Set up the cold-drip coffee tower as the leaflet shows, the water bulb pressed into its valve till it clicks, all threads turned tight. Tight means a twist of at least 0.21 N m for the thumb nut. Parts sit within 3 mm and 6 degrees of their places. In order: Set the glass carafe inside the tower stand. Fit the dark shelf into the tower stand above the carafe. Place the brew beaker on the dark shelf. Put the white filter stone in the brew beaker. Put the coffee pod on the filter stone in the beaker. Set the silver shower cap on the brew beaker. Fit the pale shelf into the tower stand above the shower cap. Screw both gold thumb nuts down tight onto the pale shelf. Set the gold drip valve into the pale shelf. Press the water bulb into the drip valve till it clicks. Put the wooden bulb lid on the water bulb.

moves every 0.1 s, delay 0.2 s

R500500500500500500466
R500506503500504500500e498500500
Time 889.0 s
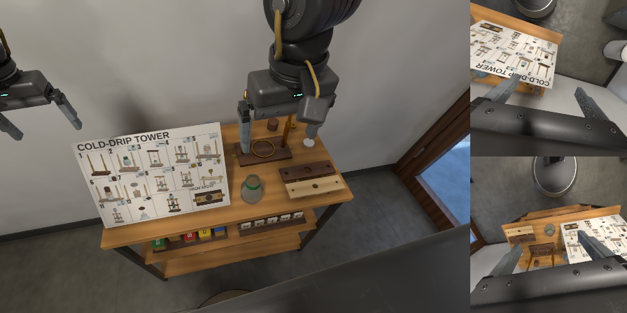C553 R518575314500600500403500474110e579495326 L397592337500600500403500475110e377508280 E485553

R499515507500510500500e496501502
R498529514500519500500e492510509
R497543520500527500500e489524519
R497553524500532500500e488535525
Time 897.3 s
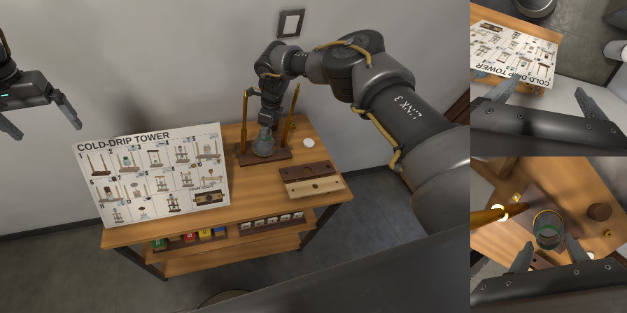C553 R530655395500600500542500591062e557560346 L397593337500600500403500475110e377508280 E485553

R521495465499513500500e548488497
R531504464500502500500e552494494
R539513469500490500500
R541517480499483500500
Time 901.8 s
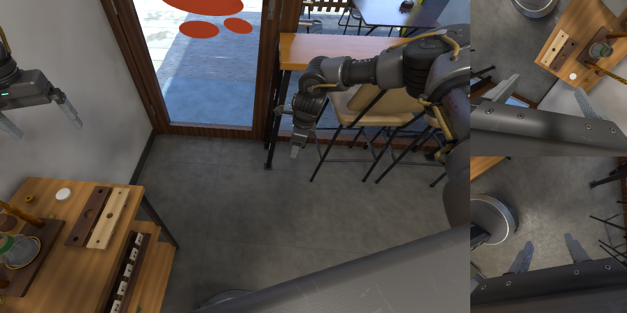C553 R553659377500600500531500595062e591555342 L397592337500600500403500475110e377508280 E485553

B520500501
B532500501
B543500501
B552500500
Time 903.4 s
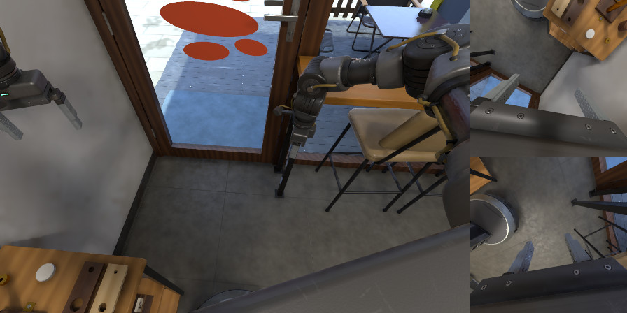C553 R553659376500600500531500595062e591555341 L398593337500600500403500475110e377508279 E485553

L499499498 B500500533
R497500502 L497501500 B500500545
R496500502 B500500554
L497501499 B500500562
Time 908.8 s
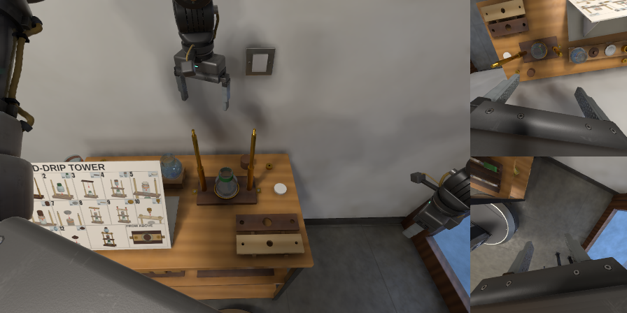C550 R629660316500600500581500558062e639557265 L480593376500600500407500537110e430509342 E521549

hold
L506504497500507500460
L517509492500515500460
L530516487500526500460
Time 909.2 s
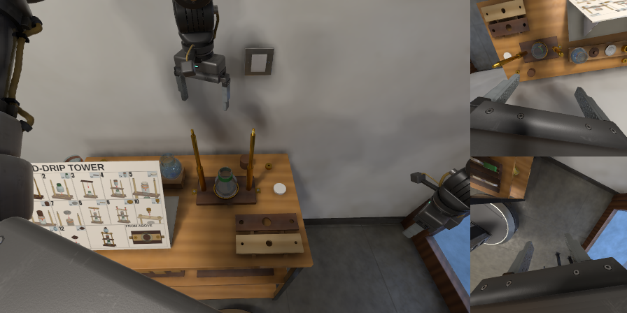C550 R629660316500600500581500558062e639557265 L480593376500600500407500537110e430509342 E521549

L539520484500533500460
L545524482500537500500e537506504
L547526482500537500500e542508503
L547528484500536500500e545511502
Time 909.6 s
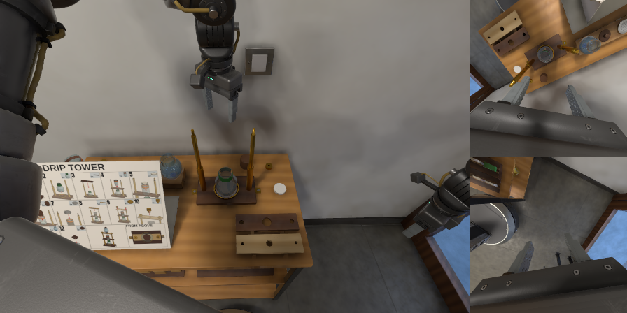C550 R629660316500600500581500558062e639557265 L495602369500600500433500574070e442512344 E521549

L546529486500534500500e545514500
L546530485500532499500e545517499
L545532483500529499500e544518497
L540535479500524499500
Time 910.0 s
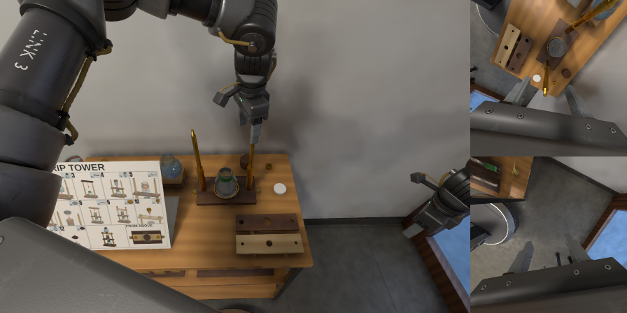C550 R629660316500600500581500558062e639557265 L514613363499600500475500597062e460517344 E521549

L534538476501519500500
L525543474500512500500
L517548473500506499500
L510550473500501499500
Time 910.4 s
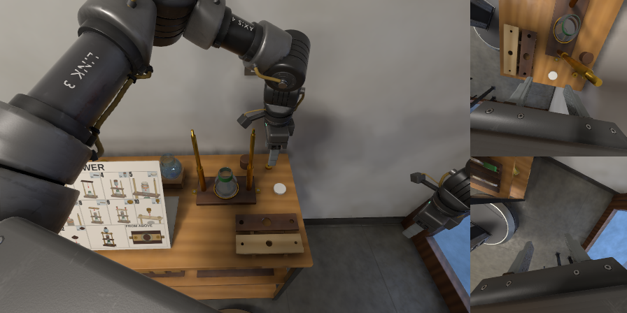C550 R629660316500600500581500558062e639557265 L527626355499600500502500600062e472524343 E521549

L507551473501498500500e516535500
L505550473501497500500e516534498
L505550473500497499500e516537496
L504550474500497500500e514541497
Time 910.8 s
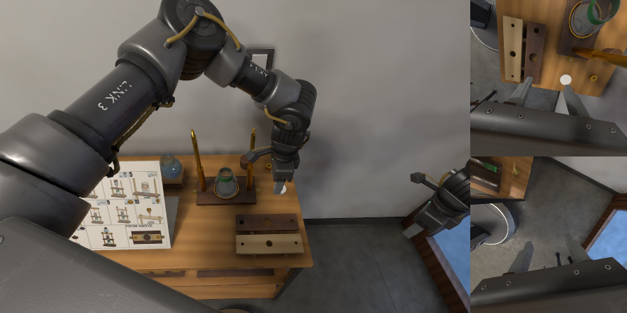C550 R629660316500600500581500558062e639557265 L531647344499600500503500600062e481538343 E521549

L504547475500497500500e510547496
L503535481e503539497
L502523488500499499500e503523497
L501511495e503510498
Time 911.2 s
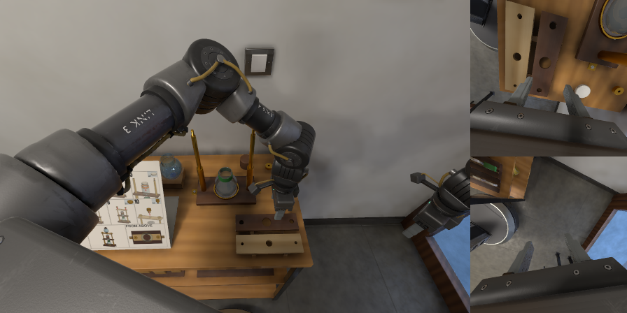C550 R629660316500600500581500558062e639557265 L533666334499600500499500600062e486555341 E521549

L500505497
hold
hold
hold
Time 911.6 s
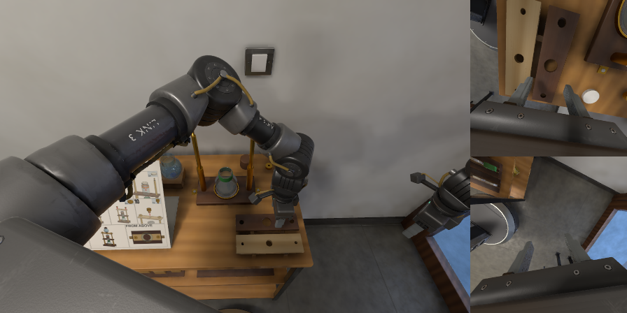C550 R629660316500600500581500558062e639557265 L533671331500600500498500600062e487561341 E521549

hold
L500509499
L501519498e501520497
L501526498e499529496
L500526499e497531496
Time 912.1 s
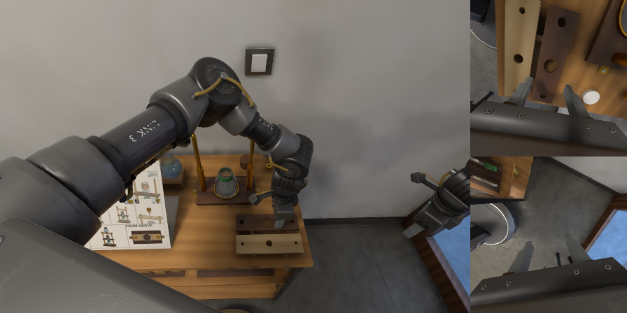C550 R629660316500600500581500558062e639557265 L534674331500600500498500600062e487565340 E521549

L500522500e496526496
L499516500e499521496
L500509500
L500505500
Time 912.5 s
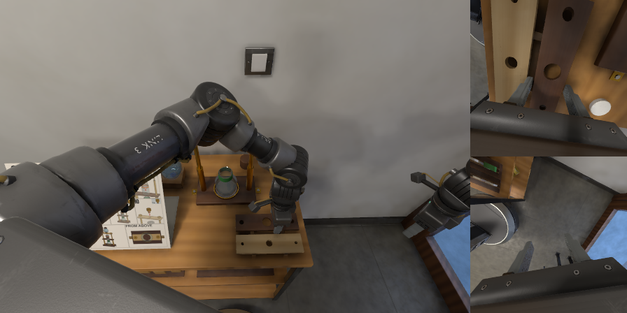C550 R629660316500600500581500558062e639557265 L534683331500600500498500600062e486575338 E521549

hold
hold
hold
L499499500500500500460
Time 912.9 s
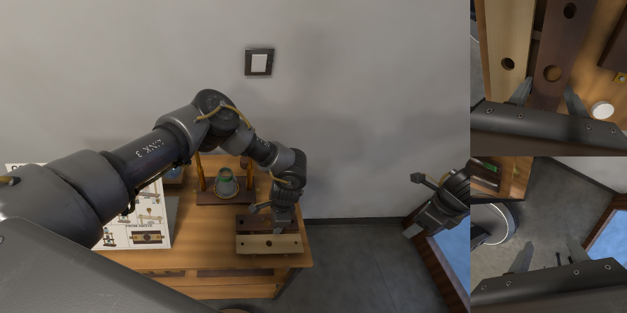C550 R629660316500600500581500558062e639557265 L534685331500600500498500600062e486577338 E521549

L499499500500500500460
L500500500500500500460
hold
L500500499
hold
L499500500500500500460
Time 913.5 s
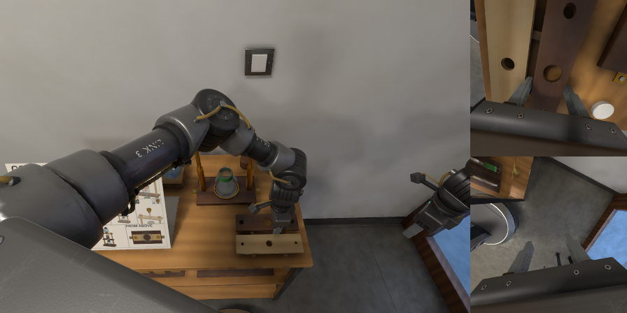C550 R629660316500600500581500558062e639557265 L534685331500600500499500600057e486577338 E521549

L500500500500500500490
L500496500500500500490
L500489500500500500490
L498480501
L495473501
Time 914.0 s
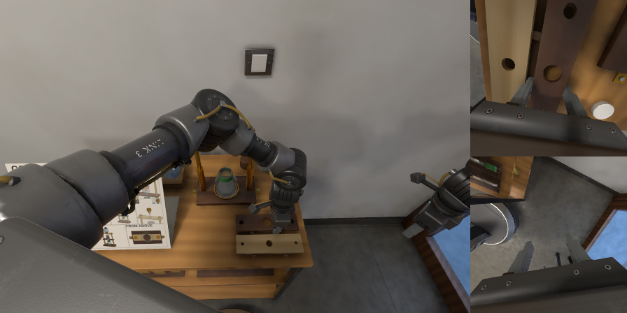C550 R629660316500600500581500558062e639557265 L534684331500600500498500600057e486575339 E521549

L490464503
L484456506e483465515
L480451507
L478450508
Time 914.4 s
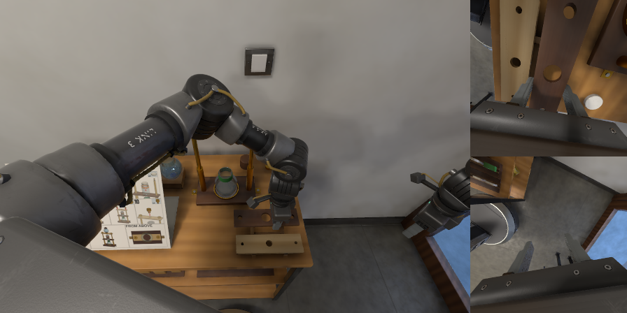C550 R629660316500600500581500558062e639557265 L531672332500600500498500600057e480565343 E521549

L477450508
L477450508
L477451507e474460506
L477451508
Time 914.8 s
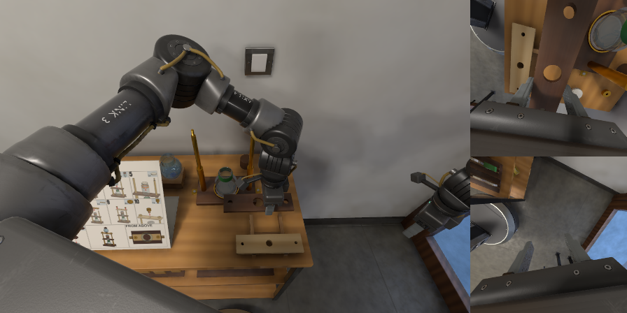C550 R629660316500600500581500558062e639557265 L524654335501600500498500600057e472553348 E521549

L477450508500500501500
L477450508
L477451508
L477451508e470463495
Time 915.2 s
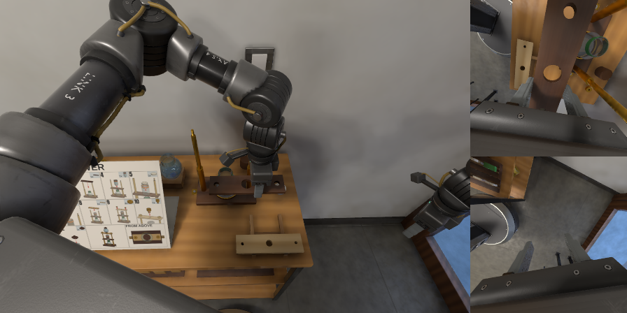C550 R629660316500600500581500558062e639557265 L513632338500600500498500600057e458534350 E521549

L477452508e472457490
L478453507e474455486
L482460506e477465488
L487472504e484479492
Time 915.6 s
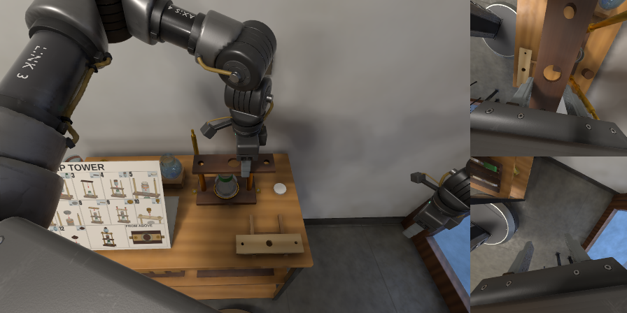C550 R629660316500600500581500558062e639557265 L504612342500600501498499600057e446518346 E521549

L493485503e492490496
L497493502e496495498
Le499498499
L500499500
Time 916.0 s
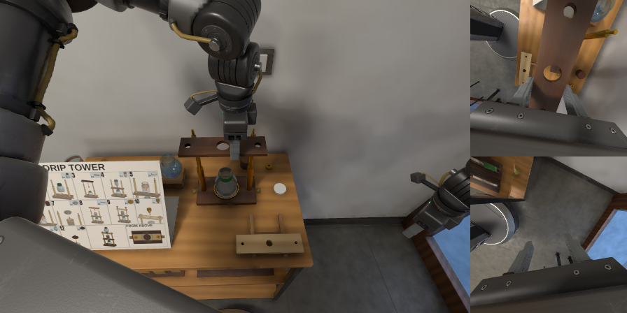C550 R629660316500600500581500558062e639557265 L499602344500600500498500600057e441512344 E521549

hold
hold
hold
L500500510
